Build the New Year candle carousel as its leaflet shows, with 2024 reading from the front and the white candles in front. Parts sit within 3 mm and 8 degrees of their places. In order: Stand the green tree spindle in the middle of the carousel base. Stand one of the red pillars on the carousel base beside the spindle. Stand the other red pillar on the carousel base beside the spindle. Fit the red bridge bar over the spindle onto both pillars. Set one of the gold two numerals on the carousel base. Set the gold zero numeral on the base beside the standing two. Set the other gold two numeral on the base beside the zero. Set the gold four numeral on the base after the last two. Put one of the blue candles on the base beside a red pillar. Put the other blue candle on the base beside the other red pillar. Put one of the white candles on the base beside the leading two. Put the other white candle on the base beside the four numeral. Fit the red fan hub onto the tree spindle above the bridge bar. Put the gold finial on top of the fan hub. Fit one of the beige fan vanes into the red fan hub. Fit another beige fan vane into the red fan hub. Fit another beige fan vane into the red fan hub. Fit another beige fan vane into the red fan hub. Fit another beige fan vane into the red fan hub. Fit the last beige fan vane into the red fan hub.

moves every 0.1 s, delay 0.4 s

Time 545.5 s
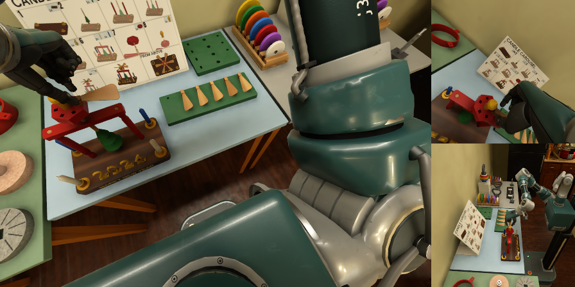C566 R433563311505600504456499590011t515528624i515565625m507543574r490541565l478540559e516502321

R532511539499464501500
R531521538499464501500
R530534537498464501500
R530542537498465501500
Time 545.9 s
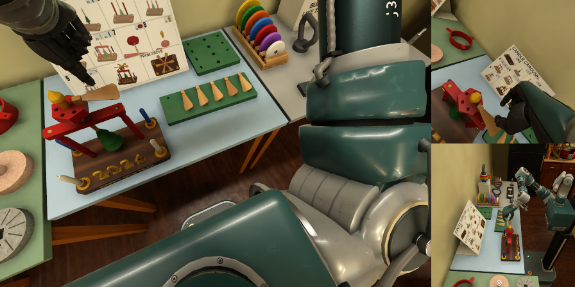C566 R443562324503600504425500566011t515528624i515565625m507544574r490540566l478539559e540512330

R529547537499465501500
R529547537499465500500e519554503
R527549534499467500500e510549502
R525550531499470500500e503539501
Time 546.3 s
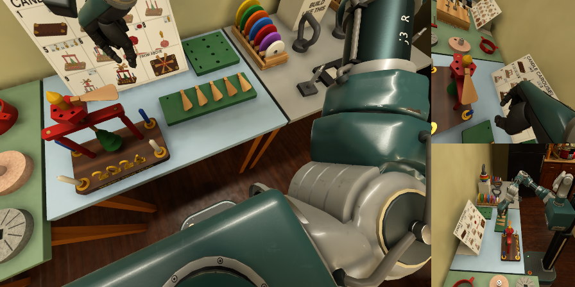C566 R454572338500600502404500527011t515528624i515565625m507544574r490540566l478539559e561533335

R518550522500478500500e497530501
R511548513500486500500e495526501
R504538504501493500500e497518500
R501526500e498512500
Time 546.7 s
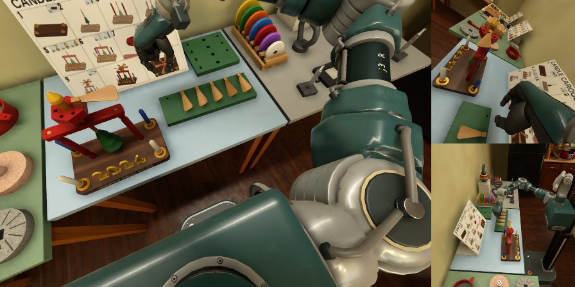C566 R467593353500600500402500481011t515528624i515565625m507544574r490540566l478539559e566553336

R500512499e499505500
hold
hold
hold
